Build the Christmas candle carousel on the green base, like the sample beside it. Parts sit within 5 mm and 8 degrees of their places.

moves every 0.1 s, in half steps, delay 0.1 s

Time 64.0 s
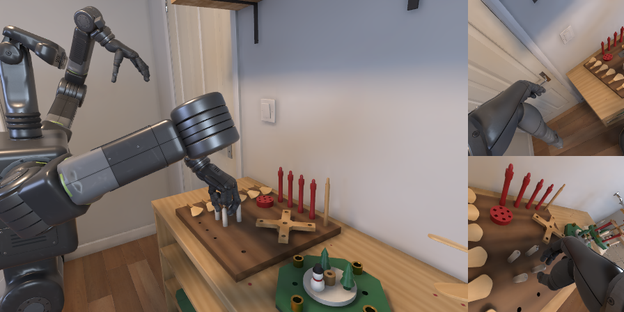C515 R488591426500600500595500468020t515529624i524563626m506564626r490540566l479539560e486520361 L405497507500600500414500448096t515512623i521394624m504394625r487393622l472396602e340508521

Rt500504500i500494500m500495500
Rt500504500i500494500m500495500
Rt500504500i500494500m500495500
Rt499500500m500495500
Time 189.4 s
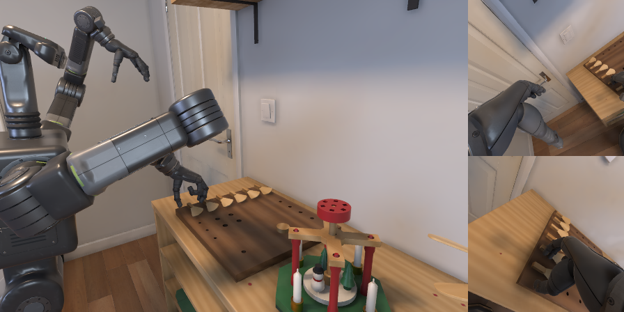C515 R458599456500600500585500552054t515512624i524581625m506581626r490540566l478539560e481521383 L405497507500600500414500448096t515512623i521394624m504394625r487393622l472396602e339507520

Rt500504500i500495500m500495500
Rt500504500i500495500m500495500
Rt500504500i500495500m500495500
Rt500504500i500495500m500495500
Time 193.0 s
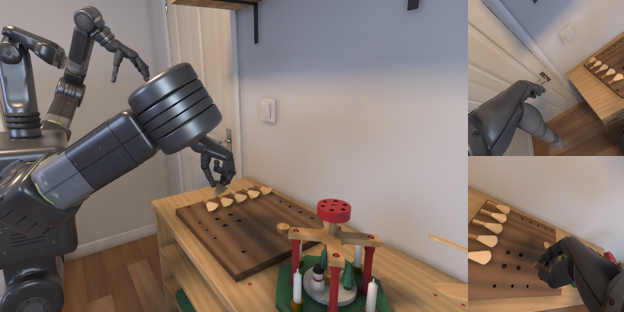C515 R488567417500600501599500514008t515533624i524555626m506555625r490543556l478542551e479511335 L405497506500600500414500448096t515512623i521394624m504394625r487393622l472396602e339507520

R568468411498530500500
R567468413498530500500
R570468412500530500500
R567468413500530498500e482518452
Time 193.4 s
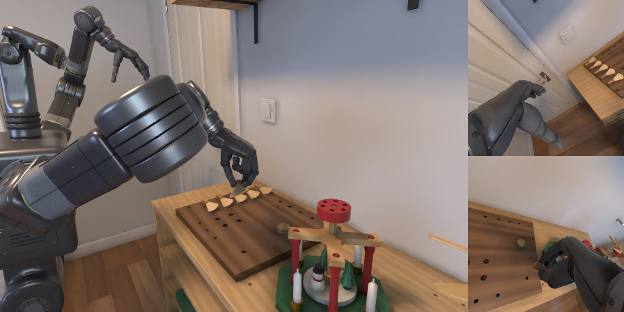C515 R502560398499600500600501492008t515533624i524555626m506555625r490543556l478542551e475515321 L405497506500600500414500448096t515512623i521394624m504394625r487393622l472396602e339507520

R570468412498530498500e481514458
R567468413498528500500e485516465
R570470412498526500500e487516469
R569470414500524498500e488516473
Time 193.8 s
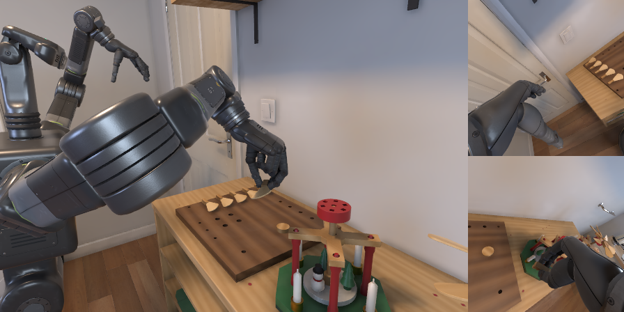C515 R516554380499600500596501471008t515533624i524555626m506555625r490543556l478542551e472519311 L405497506500600500414500448096t515512623i521394624m504394625r487393622l472396602e339507520

R569472414500520498500e490514477
R569474414498518500500e491510483
R563478423498514500500
R552484436498510498500
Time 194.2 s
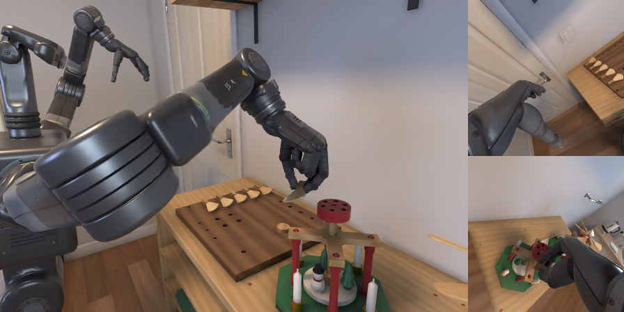C515 R530548361499600500590501457008t515533624i524555626m506555625r490543556l478542551e469521306 L405497506500600500414500448096t515512623i521394624m504394625r487393622l472396602e339507520

R536492455500506498500
R520498474
R509500491
R502498498
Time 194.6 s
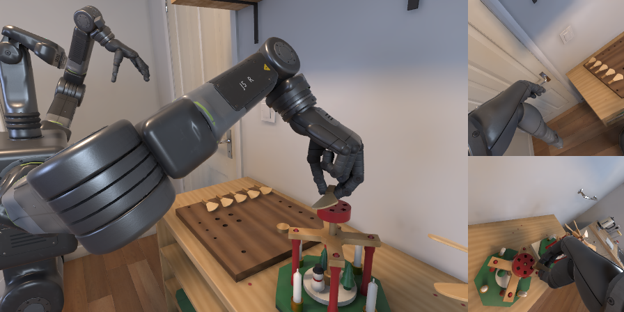C515 R539547351499600501588501453008t515533624i524555626m506555625r490543556l478542551e469524305 L405497506500600500414500448096t515512623i521394624m504394625r487393622l472396602e339507520

hold
hold
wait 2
R498498504t503512496m499495498
hold
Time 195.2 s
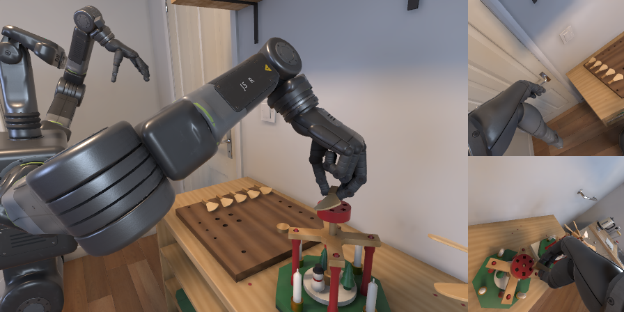C515 R539547351500600500588501453008t515533624i524555626m506555625r490543556l478542551e469524305 L405497506500600500414500448096t515512623i521394624m504394625r487393622l472396602e339507520

hold
hold
R498504500500502500500
R496510498500504498500
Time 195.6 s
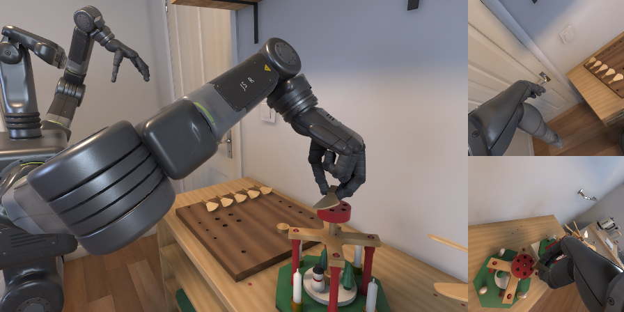C515 R539547351500600501588500452008t515533624i524555626m506556626r490543556l478542551e469524305 L405497506500600500414500448096t515512623i521394624m504394625r487393622l472396602e339507520

R496514496500504498500
R496516498
R498518500500502500500
R498516500
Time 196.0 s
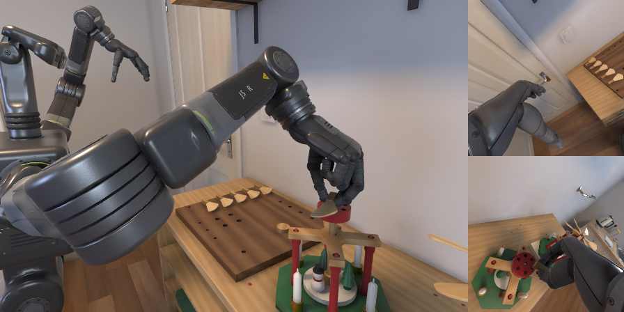C515 R538550351501600501587500451008t515533624i524555626m506556626r490543556l478542551e468525304 L405497506500600500414500448096t515512623i521394624m504394625r487393622l472396602e339507520

R500510500
Rt501511497i498493497
hold
hold
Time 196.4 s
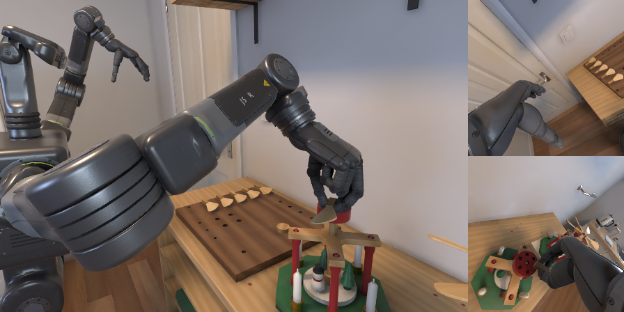C515 R538552350501600501587500450008t515533624i524555626m506556626r490543556l478542551e469526303 L405497506500600500414500448096t515512623i521394624m504394625r487393622l472396602e339507520

hold
R500506502t501506499i499497499m500497499
R500516500t501500500i500500501m500499500
R500514500t500499500i500501500m500501500
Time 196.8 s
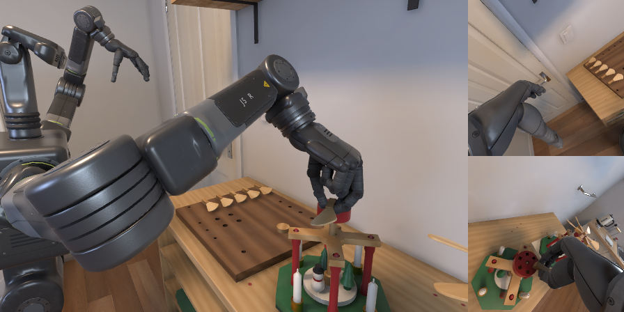C515 R538553351501600501587500450009t514532624i524555626m506556626r490543556l478542551e469526303 L405497506500600500414500448096t515512623i521394624m504394625r487393622l472396602e339507520

Rt500499500i500501500m500502500
Rt500498499i500502499m500503499
Rt500498500i500503500m500503500
Rt500492500i500512500m500510500r500498504l500499503
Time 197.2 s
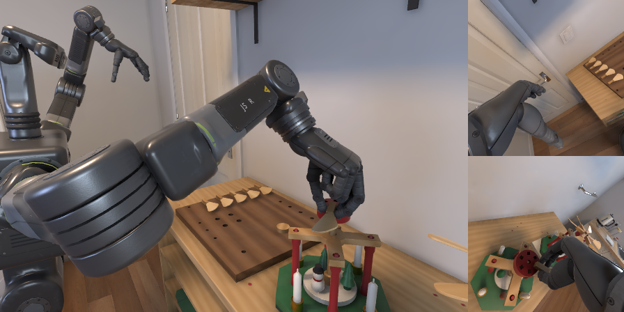C515 R538555350501600501587500450013t515530624i524557626m506558625r490543556l478542551e469527303 L405497506500600500414500448096t515512623i521394624m504394625r487393622l472396602e339507520

Rt500492500i500513499m500511500r500499503
R498486500t500495500i500509499r500498507l501498506
R498474502t500499500r500499504l500499504
R498466504r500500504l500500503e497476508
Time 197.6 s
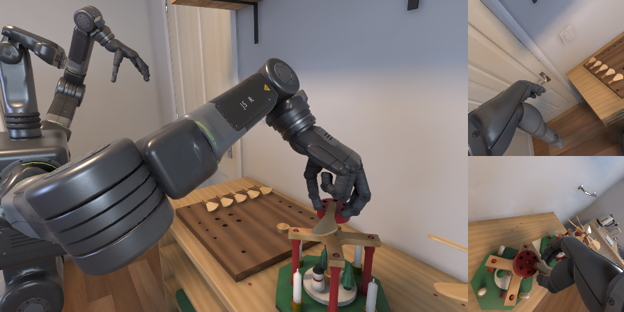C515 R538552351501600501587500450032t514523624i524569625m506569625r490541562l478540556e469526303 L405497506500600500414500448096t515512623i521394624m504394625r487393622l472396602e339507520

R493464509r500500502l500500502e499476510
R481472531500496500500r500500502
R469488554498492500500r500500502
R455504577498488500500r500500502l501500501
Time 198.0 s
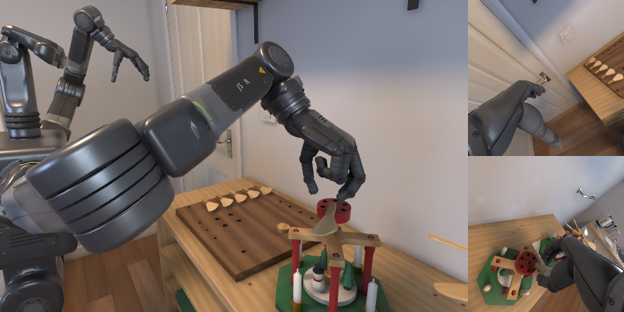C515 R536547355501600501588500452031t515523624i524569625m506570625r490541564l478540558e469523305 L405497506500600500414500448096t515512623i521394624m504394625r487393622l472396602e339507520

R446516590500482500500r500499501
R442526595500478502500r500499501e510482525
R442530595500474502500l500499501e512482529
R444534594500472500500e514486529
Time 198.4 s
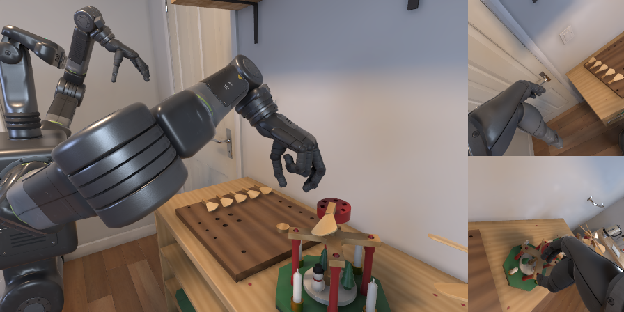C515 R524552376500600499594499466031t515523624i524569625m506570625r490540566l479539559e472519311 L405497506500600500414500448096t515512623i521394624m504394625r487393622l472396602e339507520

R444540592502472500500e517490534
R444542590502470502500e517488538
R444544590500466502500
R444544588500466500500
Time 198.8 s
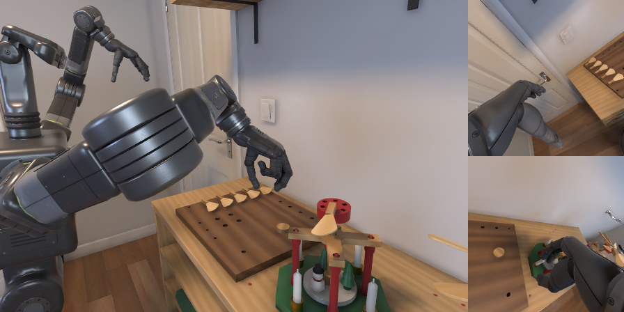C515 R514560392500600500599500485031t515523624i524569625m506570625r490540566l479539560e475517317 L405497506500600500414500448096t515512623i521394624m504394625r487393622l472396602e339507520

R444544588502466500500
R444546588502466500500e521496558
R444548590500466502500e521492566
R444546588500466502500e518494568
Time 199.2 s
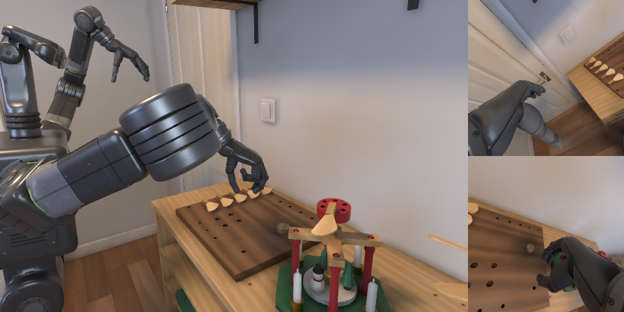C515 R502570411500600500600500509031t515523624i524569625m506570625r490540566l479539560e479516328 L405497506500600500414500448096t515512623i521394624m504394625r487393622l472396602e339507520

R442546587502466500500e518502572
R442546587502468500500e518506578
R445544586502472500500e513504583
R442542587500474500500
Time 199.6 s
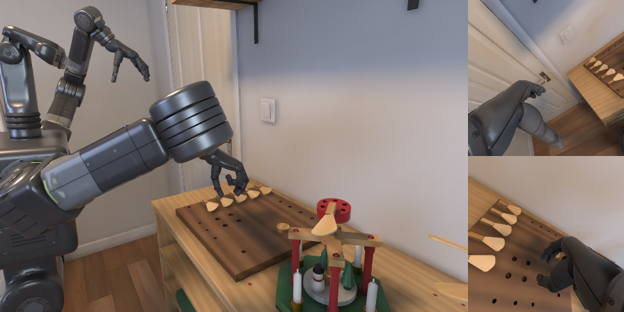C515 R491580430500600499595500532031t515523624i524569625m506570625r490540566l479539560e483516343 L405497506500600500414500448096t515512623i521394624m504394625r487393622l472396602e339507520

R442540587500474500500
R440540589502476500500
R443538586502480500500e494514594
R447532578502488500500
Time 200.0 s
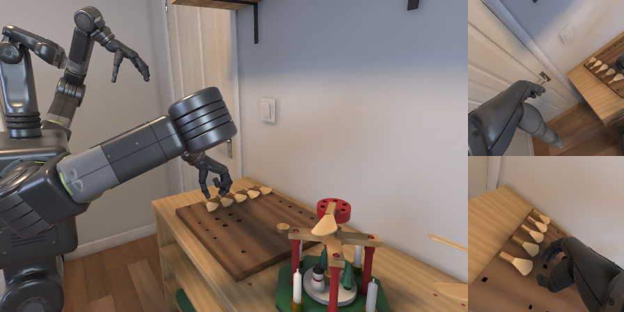C515 R477590451500600499587500550031t515523624i524569625m506570625r490540566l479539560e484519368 L405497507500600500414500448096t515512623i521394624m504394625r487393622l472396602e339507520

R454526568500494500500
R466520549
R480512528502498500500
R491504509
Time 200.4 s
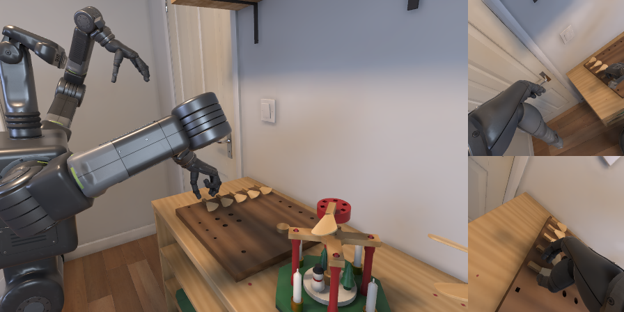C515 R470595463500600499585500552031t515523624i524569625m506570625r490540566l479539560e482522381 L405498507500600500414500448096t515512623i521394624m504394625r487393622l472396602e339507520

hold
hold
hold
hold
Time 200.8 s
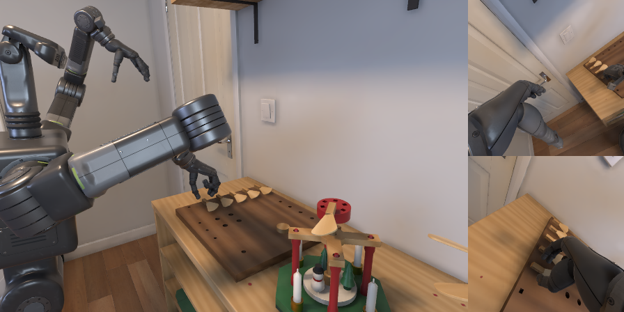C515 R470595463500600500585500552031t515523624i524569625m506570625r490540566l479539560e482522381 L405497506500600500414500448096t515512623i521394624m504394625r487393622l472396602e339507520

hold
R500498496
hold
hold
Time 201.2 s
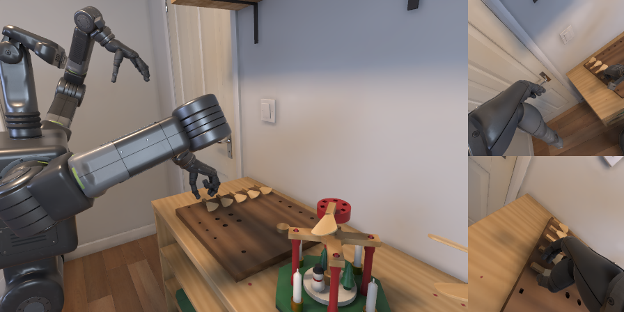C515 R470595463500600500585500552031t515523624i524569625m506570625r490540566l479539560e482522381 L405497507500600500414500448096t515512623i521394624m504394625r487393622l472396602e339507520

R500498496
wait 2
R502508498t500505500i500496500m500495500
R502520498
R502528498i500496500m500495500
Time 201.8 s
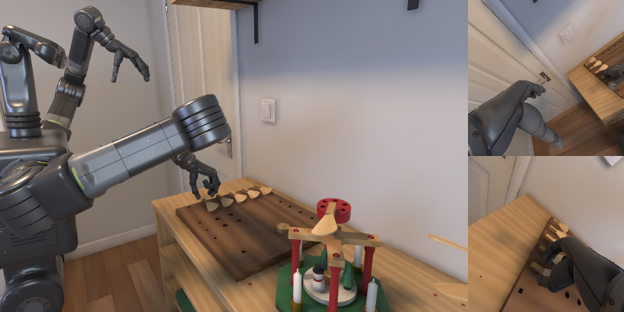C515 R470596462500600500585500552027t515526624i524568625m506567626r490540566l479539560e482523381 L405497507500600500414500448096t515512623i521394624m504394625r487393622l472396602e339507520

R500526498t500504500i500496500m500495500e501510506
R500516498t500504500i500496500m501495500
Rt500504500i500496500m501495500
Rt500504500i500496500m500495500
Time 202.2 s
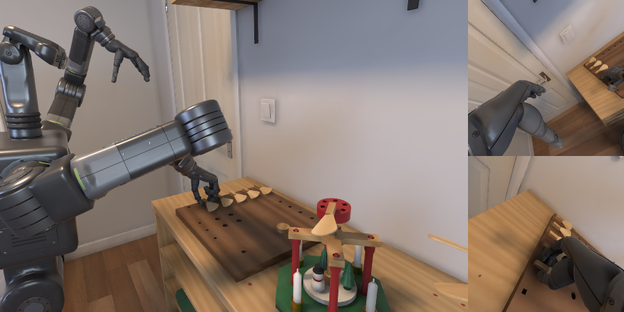C515 R470601463500600500585500552018t515530624i524563625m506562626r490540566l479539560e483525382 L405498507500600500414500448096t515512623i521394624m504394625r487393622l472396602e339507520

Rt500504500i500496500m500494500
Rt500504500i500495500m500494500
Rt500499500i500495500m500499499
Rt500503499i499499499m500498498
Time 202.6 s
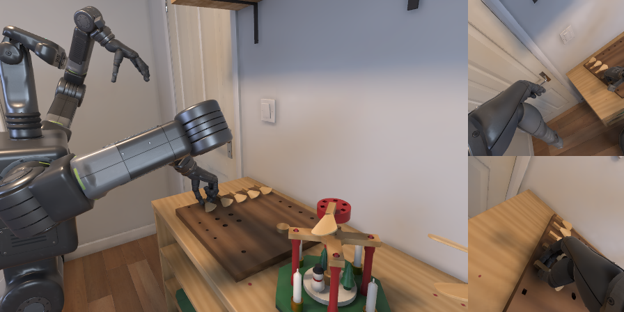C515 R470601463500600500585500552010t515533625i524559626m507557626r490540566l479539560e483525382 L405497507500600500414500448096t515512623i521394624m504394625r487393622l472396602e339507520

Rt501508498i499498499m499496498r500500498l500501498
Rt501513496i499497498m499494498r500500497l501500497
Ri499496498l501501497
R500492498t501512496i499495498m500493497r500500497l501501497
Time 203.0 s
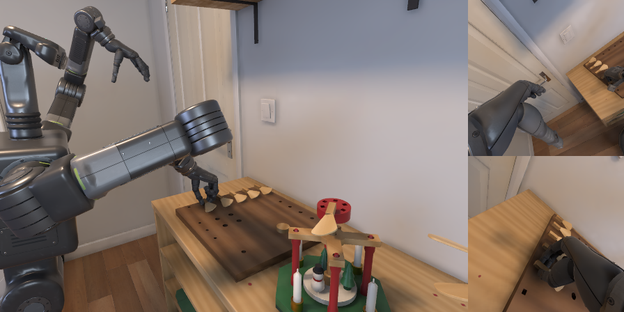C515 R470601463500600500585500552008t515534624i524559625m506556626r490540564l479539557e483525382 L405497507500600500414500448096t515512623i521394624m504394625r487393622l472396602e339507520

R500482498r500500497
R500464498r500500497l500500498
R500444496r500500497l500500498
R509430485
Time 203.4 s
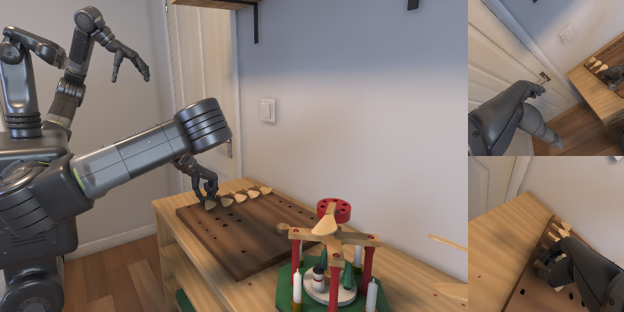C515 R470596463500600500585500552008t515535624i523559625m507556626r490540561l479540555e482522381 L405497507500600500414500448096t515512623i521394624m504394625r487393622l472396602e339507520

R525422464t500511497r500501497l500501498e501458444
R543426441e505462422
R554434426e508474404
R563442419r499501499l500501498e509488394
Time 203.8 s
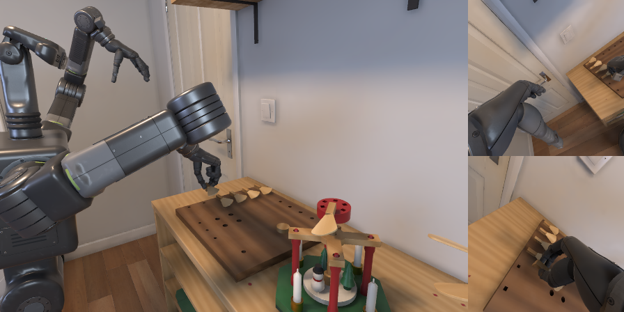C515 R477581455500600500585500552008t515534624i523558625m507556626r490541558l479541552e483515365 L405497507500600500414500448096t515512623i521394624m504394625r487393622l472396602e339507520

R565448415e503492390
R565454415
R567456413r500501499
R569458414
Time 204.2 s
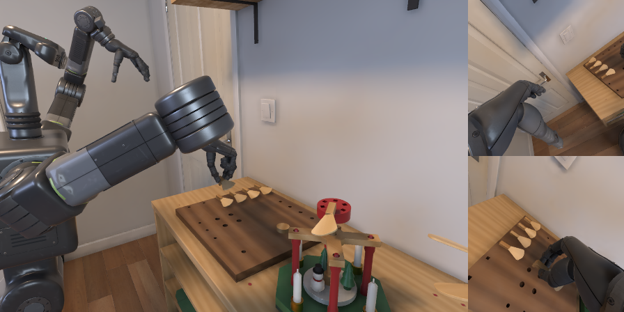C515 R488572439500600500585500552008t515534624i523558625m507556626r490542557l478542551e483514348 L405497506500600500414500448096t515512623i521394624m504394625r487393622l472396602e339507520

R570460412e486518406
R570462412e481516416
R568464411e479520420
R568464409500502500500e476520426
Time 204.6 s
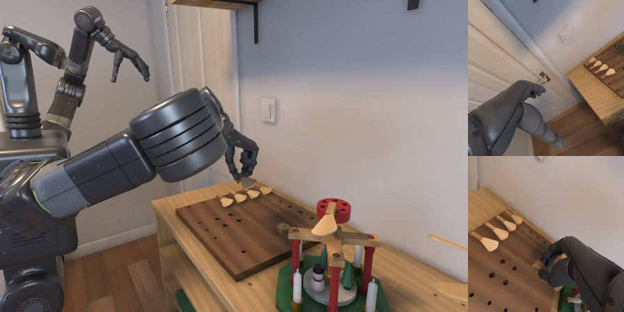C515 R503564421500600500585500552008t515534624i523558625m507556626r490542556l478542551e480518329 L405497506500600500414500448096t515512623i521394624m504394625r487393622l472396602e339507520

R568466409
R568466409
R566468409498500500500
R566468407
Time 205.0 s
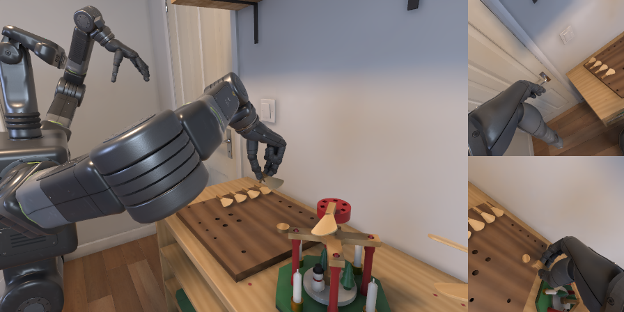C515 R518556400500600500586500552008t515534624i523558625m507556626r490542556l478542551e475525312 L405497506500600500414500448096t515512623i521394624m504394625r487393622l472396602e339507520

R566468407
R564470407e481516466
R562472405e482510472
R558476405e484508477
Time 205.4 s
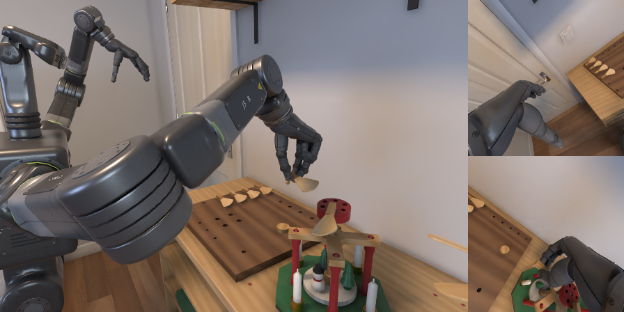C515 R532550380500600500586500552008t515534624i523558625m507556626r490542556l478542551e471528305 L405497506500600500414500448096t515512623i521394624m504394625r487393622l472396602e339507520

R556478402
R552482402
R542488411
R530494426
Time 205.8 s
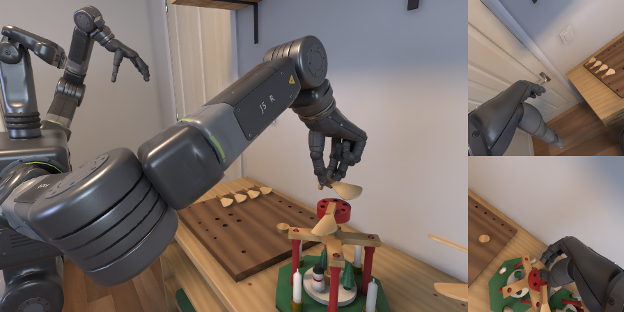C515 R543546360499600500586501552008t515534624i523558625m507556626r490542556l478542551e469531302 L405497506500600500414500448096t515512623i521394624m504394625r487393622l472396602e339507520

R518500451
R508502475
hold
Rt499512496i500497499r500501500
